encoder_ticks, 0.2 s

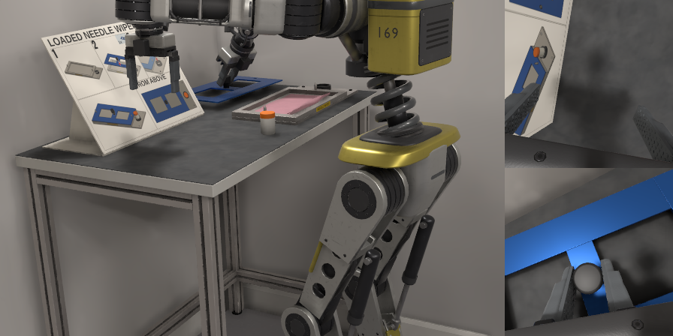R joints 87 26 -113 47 -95 40 -145, 708 -278 48, 57 -4 -82, -7 -100 0, 29. L joints 98 40 -98 89 96 -87 -31, 494 198 140, 0 0 -100, -98 -19 0, 110. Torso joints 429. Base. Camera -816 1357 485, 63 -72 -31, -76 -65 -4
3040,2349,762,2587,962,2502,400,29,3159,2508,935,3065,3140,1055,1700,110,429,0,0,2048

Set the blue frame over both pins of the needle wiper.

3113,2417,747,2720,927,2541,463,0,3159,2509,935,3067,3140,1055,1701,110,429,0,0,2048
